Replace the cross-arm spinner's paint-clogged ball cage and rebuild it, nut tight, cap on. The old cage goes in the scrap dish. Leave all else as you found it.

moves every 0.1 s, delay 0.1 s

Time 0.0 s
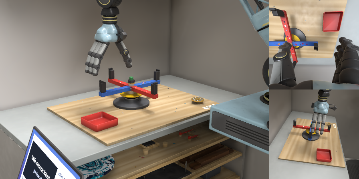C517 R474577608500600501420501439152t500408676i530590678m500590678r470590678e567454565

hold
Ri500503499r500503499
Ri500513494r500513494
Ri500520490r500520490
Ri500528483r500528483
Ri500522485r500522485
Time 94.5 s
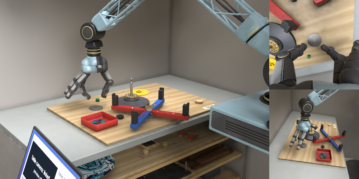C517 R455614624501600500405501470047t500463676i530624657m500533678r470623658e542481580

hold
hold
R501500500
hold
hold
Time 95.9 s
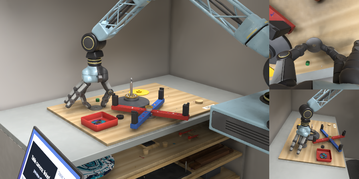C517 R455623623500600500405500470041t500467676i530625657m500532678r470625657e539486582

Rt500504500m500496500
Rt500504500m500496500
Rt500504500m500501500
Rt500504500
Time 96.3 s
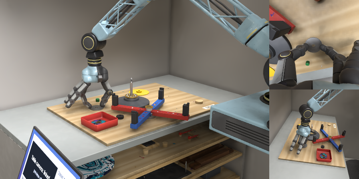C517 R455623623500600500405500470034t500471676i530625657m500528678r470625657e539486582

Rt500503499i500499501m500495499r500499501
Rt500509497i500494505m500483495r500494505
Rt500515494i500493506m500472490r500493506
Rt500518494i500492506m500470489r500492506
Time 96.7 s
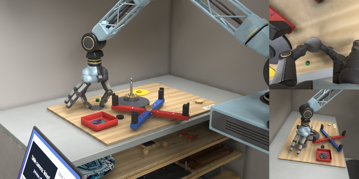C517 R455623623500600500405500470034t500472676i530622660m500529678r470622659e539486582

Rt500518493i500492506r500492506
Ri500492506r500492506
Ri500492505r500492505
R500496500i500492505r500492505
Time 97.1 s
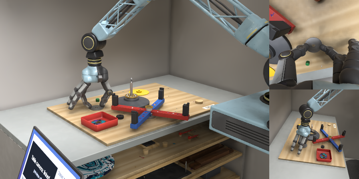C517 R455623623500600500405500470034t500472676i530612667m500529678r470612667e539486582

R500488500i500492505r500492505
R504476502i500492505r500492505
R512464505i500492505r500492505
R523457510i500493503r500492504
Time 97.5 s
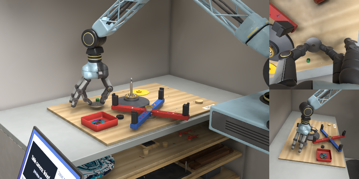C517 R456618624500600501405500470034t500472676i530602673m500529678r470603672e540483581

R533456514
R539457517e533469495
R543460518499501500500i500498501r500498501e534470495
R545461519
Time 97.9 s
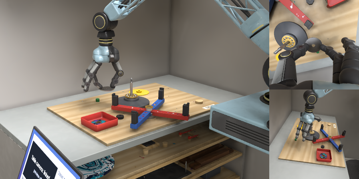C517 R469601629500600501405500470034t500472676i530596675m500529678r470596676e552471579

R546463520
R544467519
R541474517
R532487514
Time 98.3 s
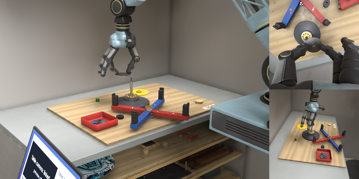C517 R487587637499600500404499470034t500472676i530595676m500529678r470595676e566460577

R519501509
R507510503
hold
hold
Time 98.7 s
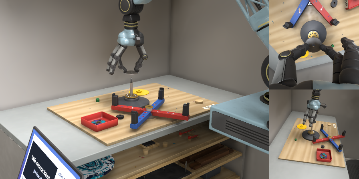C517 R494587640500600500404500470034t500472676i530595676m500529678r470595676e571458578

hold
hold
hold
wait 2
R500505500
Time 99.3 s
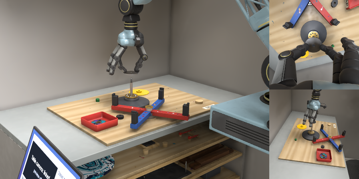C517 R494587640500600500404500471034t500472676i530595676m500529678r470595676e571458578

R501511500
R501516500
R500517500
R500517500
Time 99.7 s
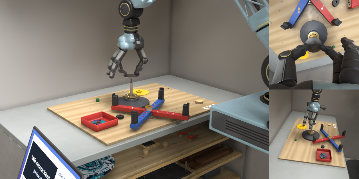C517 R494592640500600500404500471034t500472676i530595676m500529678r470595676e570459579

R500516499
R501513500
R500510500
hold
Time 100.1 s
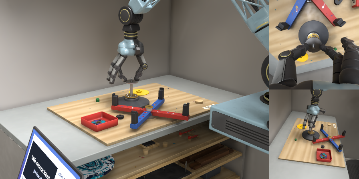C517 R494598640500600500404500471034t500472676i530595676m500529678r470595676e568461581

hold
hold
hold
hold
R501509500
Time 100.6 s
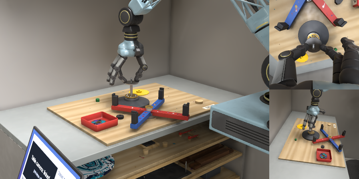C517 R494599640500600500404500470034t500472676i530595676m500529678r470595676e568462581

R501518500
R500526500
R500527500
R500523500
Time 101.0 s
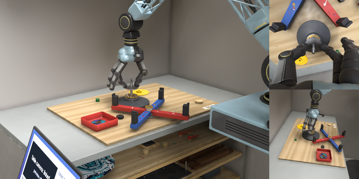C517 R494606640500600500404500471034t500472676i530595676m500529678r470595676e566464583

R501518500
R500511500t500512496i500507496m500478493r500507496
Rt500501499i500519489m500493498r500517491
Rt500494500i500521488m500504500r500522486
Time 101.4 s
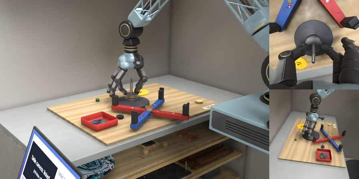C517 R494612640500600500404500470034t500471676i530598674m500528678r470598675e563468586

Rt500493500i500517489m500506500r500520487
R501499500t500492500i500514489m500507500r500515489
Rt500493500m500503500
Rt500497500
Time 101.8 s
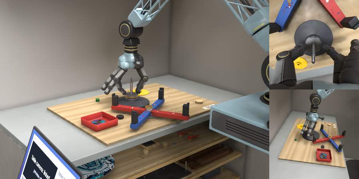C517 R494612640500600500404500470046t500465676i530621660m500534678r470622659e563468586

Rt500500501
Rt500502500
R500495500t500498500m500503500
R500488500
R501477504
